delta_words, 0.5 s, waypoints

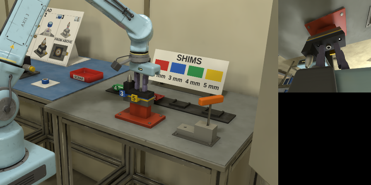R 6 402 1137, 0 100 0, 75 0 -66, 23. Base. Camera 522, 1 35 94, 100 -2 0

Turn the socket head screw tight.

R near 12 ccw 65 B500500500
